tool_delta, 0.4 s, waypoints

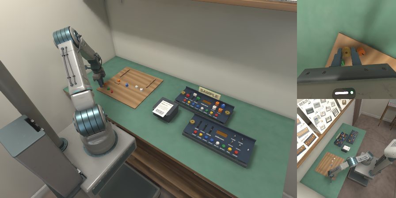R -400 780 991, 0 100 0, 9 0 100, 23. Base. Camera 820, -4 69 72, 100 6 0

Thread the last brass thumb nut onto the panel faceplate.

R447472440501500489477 B500500500
